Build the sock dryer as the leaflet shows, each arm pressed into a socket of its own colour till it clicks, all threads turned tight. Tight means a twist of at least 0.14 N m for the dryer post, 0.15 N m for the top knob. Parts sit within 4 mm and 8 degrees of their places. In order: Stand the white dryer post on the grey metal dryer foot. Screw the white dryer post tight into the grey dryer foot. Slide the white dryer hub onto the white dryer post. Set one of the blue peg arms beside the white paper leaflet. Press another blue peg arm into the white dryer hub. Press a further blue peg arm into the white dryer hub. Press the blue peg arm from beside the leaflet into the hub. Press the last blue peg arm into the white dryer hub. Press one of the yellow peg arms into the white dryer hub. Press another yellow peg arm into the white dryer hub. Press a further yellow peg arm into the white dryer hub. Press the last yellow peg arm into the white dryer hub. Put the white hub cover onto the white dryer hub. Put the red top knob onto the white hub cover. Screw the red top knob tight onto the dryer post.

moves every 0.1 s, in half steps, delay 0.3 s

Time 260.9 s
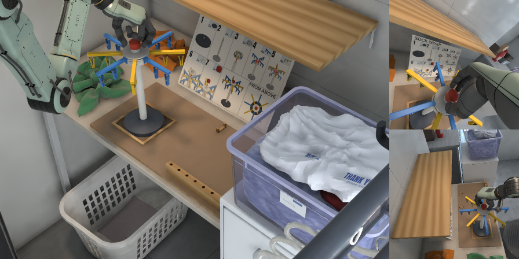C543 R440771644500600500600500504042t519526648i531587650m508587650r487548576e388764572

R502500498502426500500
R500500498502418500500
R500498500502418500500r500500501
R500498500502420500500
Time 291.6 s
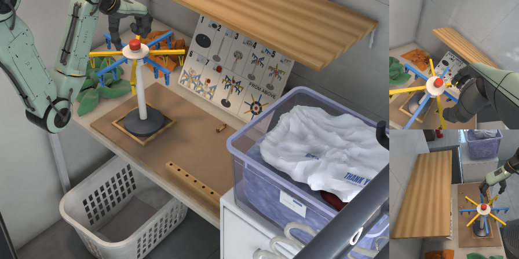C543 R439757625500600501569499572069t519512648i531601650m508600650r486548579e390767557

hold
hold
hold
hold
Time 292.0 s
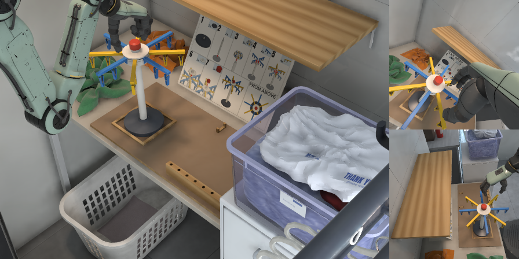C543 R439757623500600500569500573070t519511648i531601650m508600650r486548580e390767556

hold
hold
hold
hold
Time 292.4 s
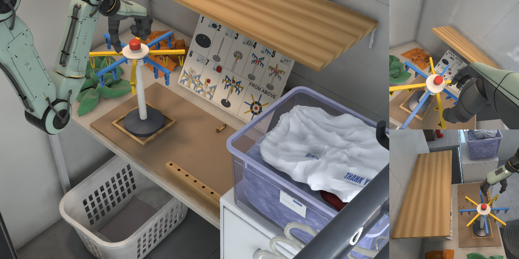C543 R439757623500600500569500572070t519511648i531601650m508600650r486548580e390767556

hold
hold
hold
hold
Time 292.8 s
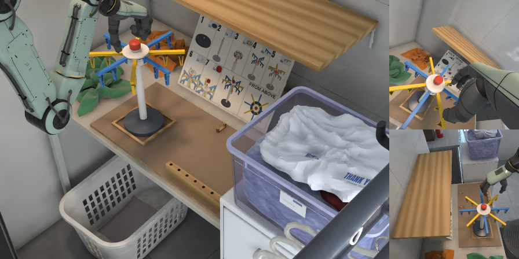C543 R439757623500600500569500572070t519511648i531601650m508600650r486548580e390767556

hold
hold
